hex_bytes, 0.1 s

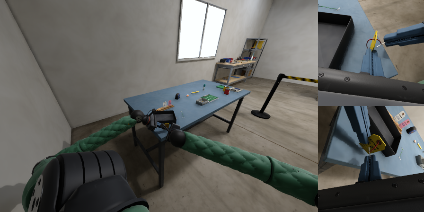R 75 502 574, -10 48 87, 38 -79 48, 1. L 28 505 608, 80 56 20, 10 20 -98, 1. Camera 550, 0 48 88, 100 0 0

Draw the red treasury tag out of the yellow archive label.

8038007F380381A8E8FF4800800800800800800FF3
